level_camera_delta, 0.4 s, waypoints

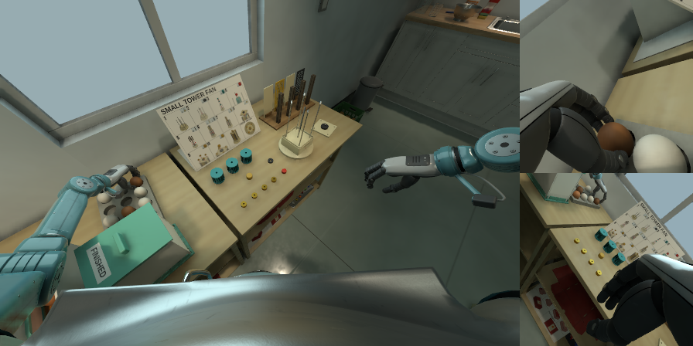R 336 422 249, -2 100 3, -89 -3 46, 25, tips 15 27 125, 21 67 125, 5 67 125. L -536 626 398, -1 98 20, 4 20 -98, 36, tips 15 -22 124, 21 -73 125, 4 -72 125. Base. Head -3 55. Camera 674, 0 82 58, 100 0 0

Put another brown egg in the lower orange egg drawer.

R500500500500500500501t500500499i500500500m500500500 L500467500500500500485t500493499i500505499m500504500
